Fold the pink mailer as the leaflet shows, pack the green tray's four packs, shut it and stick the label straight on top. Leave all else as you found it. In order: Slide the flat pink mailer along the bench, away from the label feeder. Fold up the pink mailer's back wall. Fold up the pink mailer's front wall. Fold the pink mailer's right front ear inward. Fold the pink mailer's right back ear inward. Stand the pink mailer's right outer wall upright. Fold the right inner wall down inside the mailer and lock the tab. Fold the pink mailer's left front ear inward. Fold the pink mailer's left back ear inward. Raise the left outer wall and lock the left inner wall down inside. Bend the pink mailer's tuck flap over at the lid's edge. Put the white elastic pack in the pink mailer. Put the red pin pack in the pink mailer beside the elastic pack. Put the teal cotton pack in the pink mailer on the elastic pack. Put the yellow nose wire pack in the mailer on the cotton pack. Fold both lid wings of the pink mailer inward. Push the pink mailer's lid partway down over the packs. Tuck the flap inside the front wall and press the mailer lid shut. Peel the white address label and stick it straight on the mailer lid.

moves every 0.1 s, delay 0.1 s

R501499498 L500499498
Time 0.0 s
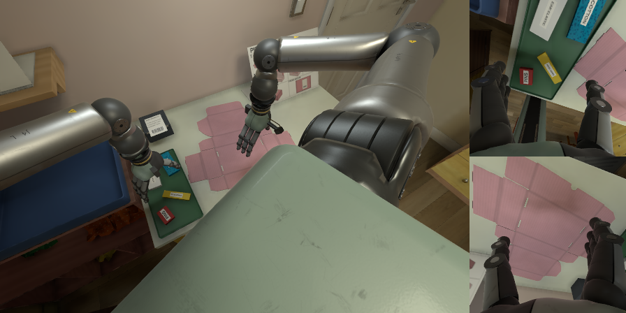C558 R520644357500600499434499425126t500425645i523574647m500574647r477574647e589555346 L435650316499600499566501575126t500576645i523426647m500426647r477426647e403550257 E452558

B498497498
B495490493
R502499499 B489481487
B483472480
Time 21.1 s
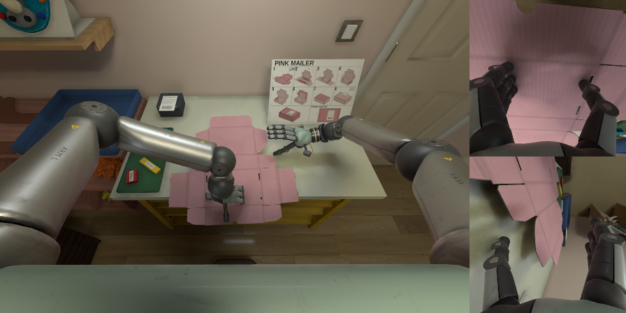C555 R539657372405531497469405498126t500424645i523574646m500574646r477574646e602585303 L490675320500597524400501496107t500563645i523438646m500439647r477439647e426574316 E500555

Li500502501
R492498498500500501500
R479498496500500504500
R470497494499500505500
R468496493499500505500
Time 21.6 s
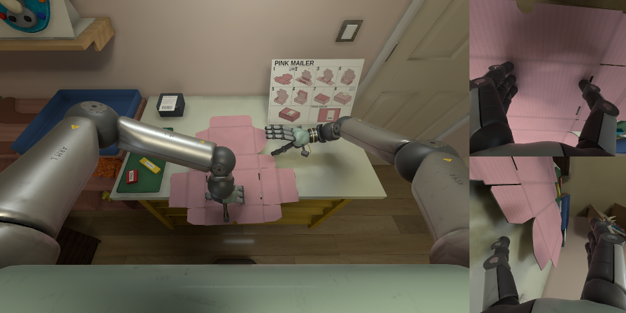C555 R533656371404527496473404499126t500424645i523574646m500574646r477574646e601588302 L490675320500597524400501496106t500563645i523438647m500439646r477439647e425574316 E500555

R468496493500500506500
R468497494501500506500 Li500503500
R475497495500500504500 L499499502498500501500
R488498497500501502500 L499496507494500500500
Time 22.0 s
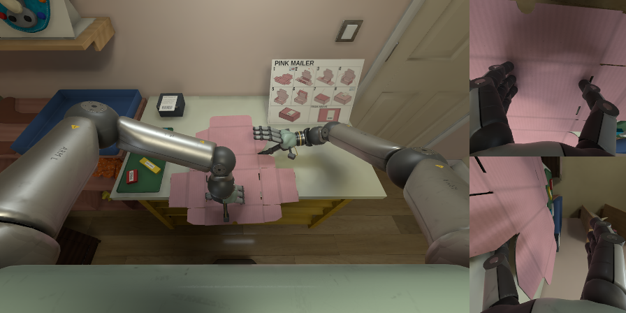C555 R520655368402519496481402499126t500424645i523574646m500574646r477574646e599592301 L490675320500597523400501496106t500563645i523438646m500439647r477439647e426573317 E500555

L499497511491500500500i500502501
R500499499500500500500 L499501512489500500500i500499500
L499505512489500500500
L498510512489500500500
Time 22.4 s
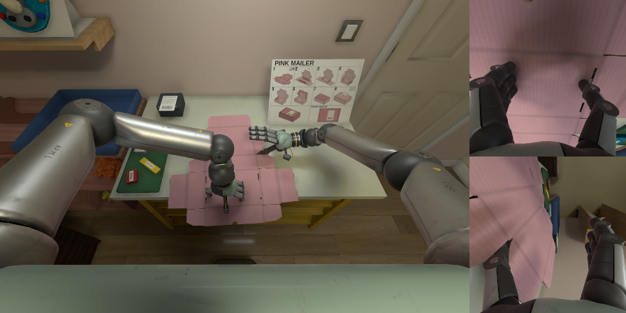C555 R519655368402518497482402499126t500424644i523574646m500574646r477574646e598593301 L490674324501600510400501497106t500563645i523440647m500439647r477438646e424572317 E500555

L498511510492500500500i500499500
L497511506t500499501r500502501
Rt500504502 L497510503498499501500t500498501
Lt500497501
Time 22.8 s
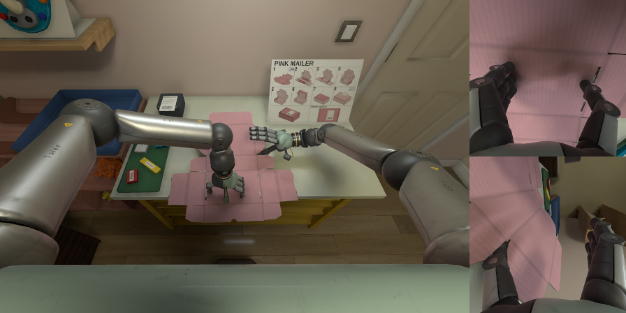C555 R519655369402518497482402499126t500422643i523574646m500574646r477574646e598593301 L490675327501600501400501497108t500565644i523439647m500439646r477438646e425572317 E500555

Rt500505503 Lm500499500
R498497498499500501500t500506503 Lt500496501r500503501
R501492498499498507500 Lt500496502m500499501
R504486498499495514500t500507503 L497510501501500500500t500495502
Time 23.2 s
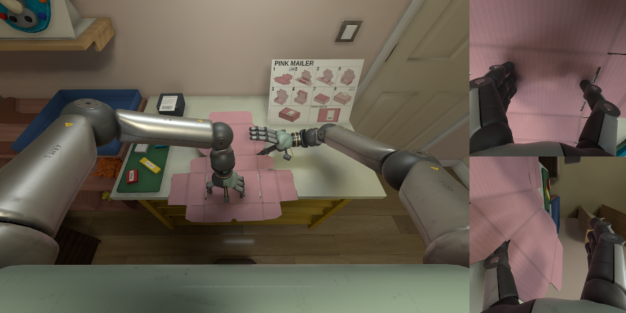C555 R519654369401516496484401499126t500422644i523574646m500574646r477574646e597593302 L490675327500600500400500496108t500565644i523439647m500439646r477438646e425572317 E500555

R506484496498495516500t500507503 L497510500506500499500
R507485493498495517500t500507503e479513502 L496510498512500499500t500494502r500503502
R507485489498494517500t500507503e479514500 L496510497515501498500r500503501
R507486484498494515500t500507503 L496510498515501497500t500493502m500499500r500503501
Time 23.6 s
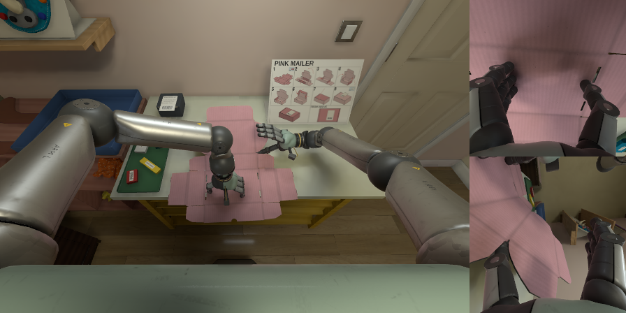C555 R523648367401493489507400500126t500424645i523574646m500574646r477574646e588598303 L490675327500599513400501496108t500565645i523439647m500439647r477439647e423572317 E500555

R505488479497495512500 L496511498516500496500
R502489475497496508500 L496511499516500494500t500492502
R500492472498497505500t500503501 L496511500516501493500r500502500e487512493
R498497471t500502500 L496512501515502493500m500501500e485511494
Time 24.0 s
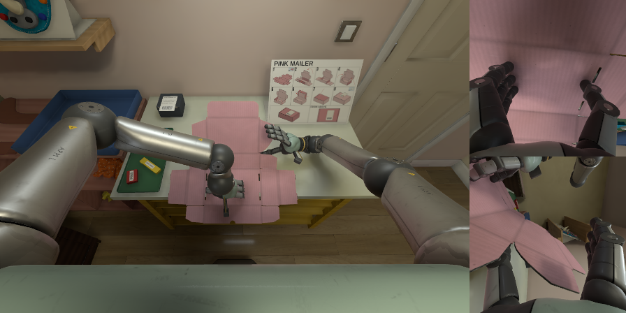C555 R526643359404479483521402503126t500427646i523574646m500574646r477574646e595600299 L490674326501593536400502497109t500564644i523439647m500438647r477440647e425575317 E500555

R497505473498499501500t500501500 L496512503510502493500t500491503
R496513477498498500500t500501500 Lt500485504r500498499
R495518480499497498500t500501500 Lt500478506
R494518483499496498500t500500501 Lt500473507
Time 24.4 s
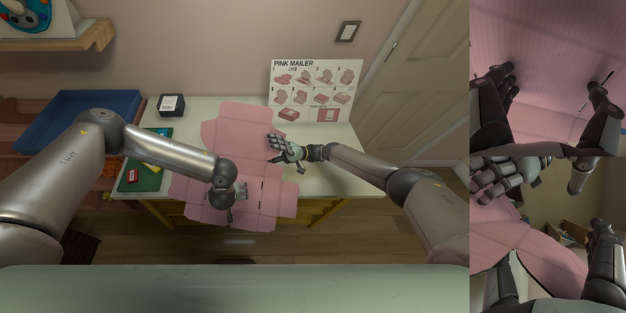C555 R527646349404479482521402503126t500427646i523574646m500574646r477574646e602601294 L494674326505589546400507496121t500578640i523439647m500439647r477441647e427578317 E500555

R495511489499497499500t500500501 Lt500468507
Lt500465507r500499500
Rt500501500 Lt500462507
R494498497 Lt500471507
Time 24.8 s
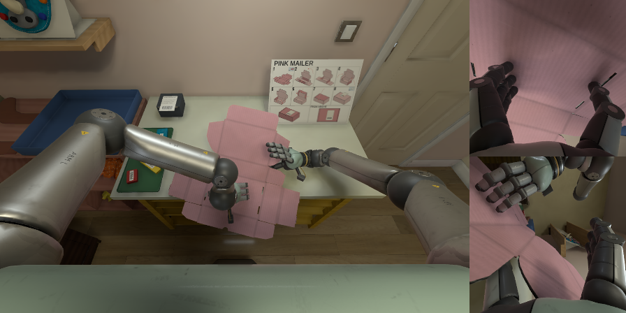C555 R527650346404482480518402501126t500425646i523574646m500574646r477574646e602601293 L494674326504589545400507496121t500578640i523438646m500439647r477439646e427578317 E500555

R494487505497499503500t500501500 Lt500479506i500503501m500502500r500502501
R495477516496500504500 Lt500478506i500505501m500504501r500504501
R496478526497500503500 Li500505501r500504501
R498486533499501502500 L478511504500504499500
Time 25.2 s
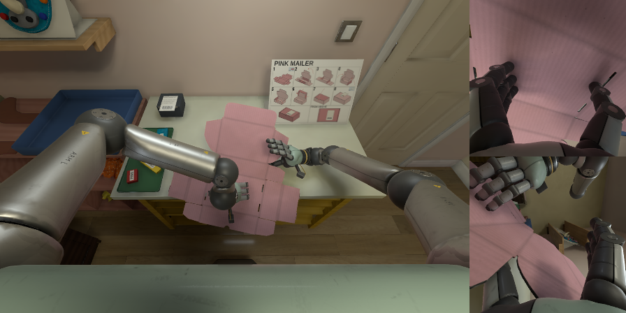C555 R526644350404478481521402503126t500421643i523574646m500574646r477574646e600600296 L495674326505589546400508496121t500579640i523440647m500441647r477441647e428578317 E500555

R498499532499502501500t500505502 L479511505496504500500r500502500
R497507530499502500500t500505502 L480511505492503500500
R500513526500504497500 L484511506489503499500
R506516522501506492500t500503501 L491511506487504498500
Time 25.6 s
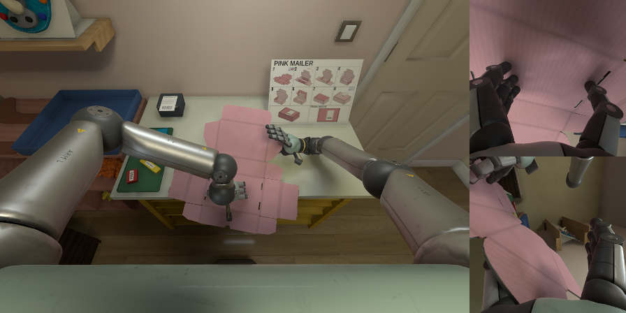C555 R525645363404477484522403504126t500425645i523574646m500574646r477574646e581602304 L490674326501593537400503494108t500567644i523433645m500441647r477444647e424575317 E500555

R520514516501506489500 L496512506486504498500t500491503m500501500
R537506508501504490500e514495499 L497511505486504498500t500493502i500510502r500499500
R549501503501502490500e520494497 L498511504489503498500t500494502r500498500
R550498500501500491500e514496497 L498510501495502498500t500495501i500509502m500499499
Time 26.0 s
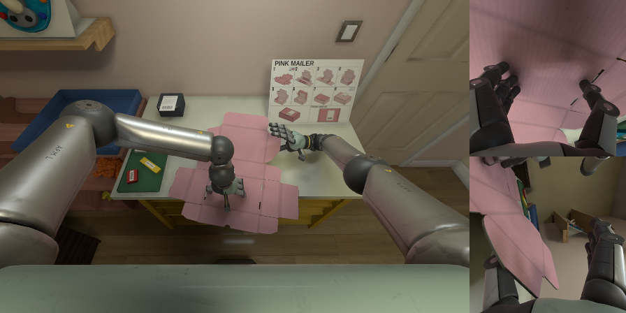C555 R538650369401491491509400501126t500427645i523574646m500574646r477574646e583600303 L490675327500599516400501495104t500564644i523433645m500442647r477444647e424572317 E500555

R536497498500500493500t500499500e506499499 Lt500496501i500508502r500498499
R516497498500500496500e501500500 Li500507502r500498500
Rt500499500e498500500 Lt500496501i500506502m500498500
R497499498t500499500 Lt500497501r500498500
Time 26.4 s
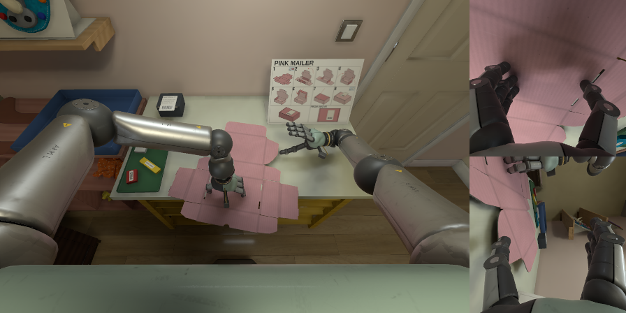C555 R551649370400500491500400500126t500425645i523574646m500574646r477574646e585600303 L490675327501599513400501495106t500565644i523434645m500441647r477441647e423572317 E500555

hold
L497509499497502499500
L497507501490501500500t500497501
L498506501488500500500t500496501i500507502
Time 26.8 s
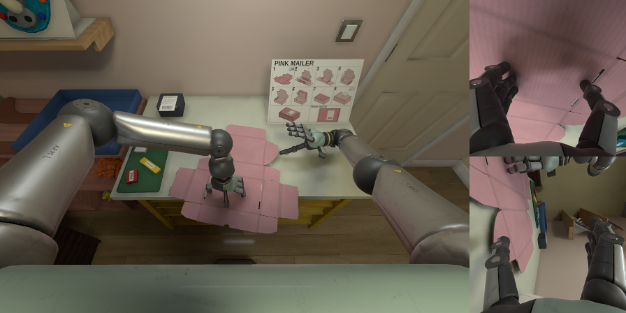C555 R551650369400500491500400500126t500424645i523574646m500574646r477574646e585600303 L490675327500600508400501495107t500565644i523434645m500440647r477440647e424572317 E500555

L498506501494497500500m500501500r500501500
L498506501499494500500t500496501
L499506501500492500500
L499506501500492500500
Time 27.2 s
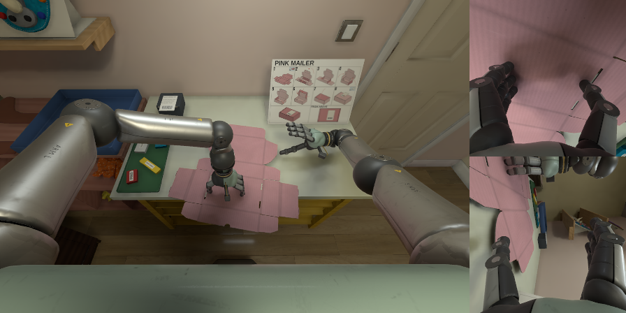C555 R551650369400500491500400500126t500424645i523574646m500574646r477574646e585600303 L490675328500600500401500490107t500564644i523439647m500439646r477439647e425573317 E500555

L498506500500492500500t500497501r500501500
L498505500500491500500i500501500e502502500
L498505500500491500500t500498501
L498505500500493500500
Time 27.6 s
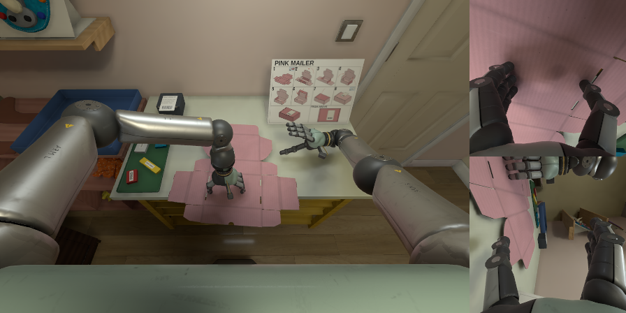C555 R551650369400500491500400500126t500424645i523574646m500574646r477574646e585600303 L490675329500600500402500479107t500564645i523439646m500440646r477439646e425572317 E500555

hold
hold
R495501500500502496500e526489497 L500498495500501500500
R492504501500503492500e544481491 L504492491500504500500
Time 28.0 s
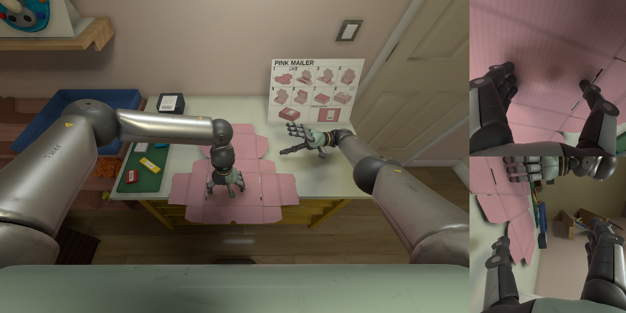C555 R550650370400500491500400500126t500424645i523574646m500574646r477574646e589598302 L490675329500600500403500476106t500564645i523439646m500440646r477439646e425572317 E500555

R492505497501503491500e538482491 L511491485500510500500t500499500i500499500m500499500r500499500
R491506497501503491500 L515496479500514500500r500499500
R490505499500503490500 L512504482500512500500
R490505499500503490500 L507510489501508500500
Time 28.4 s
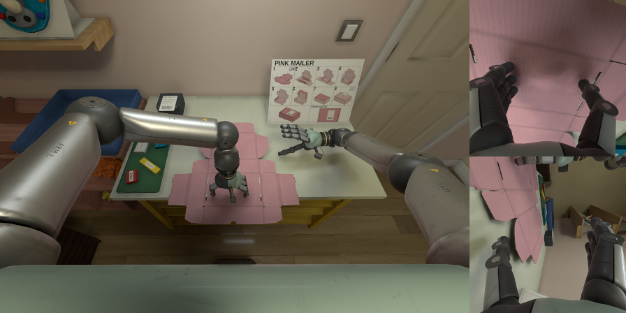C555 R546654369401514495486401500126t500424645i523574646m500574646r477574646e603590298 L495673323500600500400500491105t500562645i523439647m500439646r477439646e429572317 E500555

R490506499501503491500 L502507493506504500500
R490506500501503491500 L499503495511501500500
R491503499500502494500 L498502495514500500500i500501500
R491500498 L499502495513500500500
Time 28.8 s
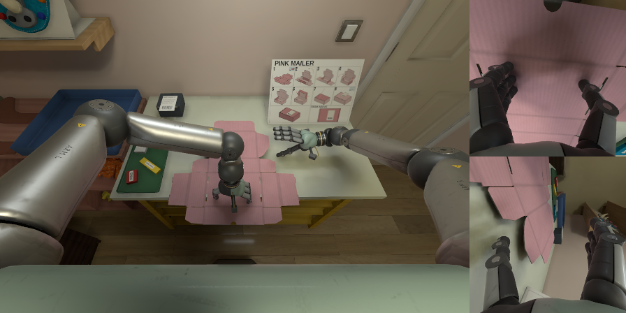C555 R543656370404527500473404500126t500424645i523574646m500574646r477574646e608585298 L496675321500599511400500497106t500562645i523438646m500439646r477439646e430574317 E500555

R483499497500500503500 L499502497508500500500
R473497497500500507500
R468497495500500508500 Li500501501
R468497495500500508500
